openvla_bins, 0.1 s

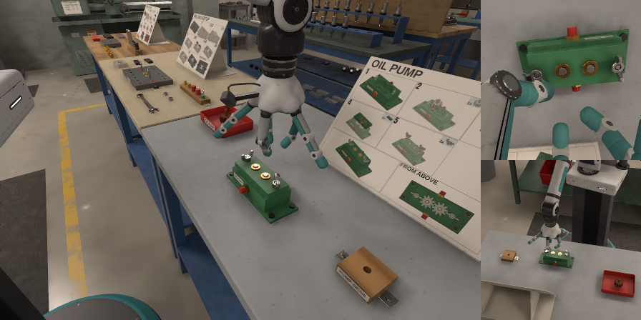R 68 -32 547, 0 82 57, 48 -50 72, 39, tips 0 -24 145, 112 -36 130, 17 24 147, -17 24 147, -112 -36 130. Base. Camera 432, 0 -82 -57

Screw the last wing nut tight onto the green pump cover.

117 129 117 128 128 128 87 128 125 128 128 128 128 130 130 129 126 130 128 128 128 128 128 128 128
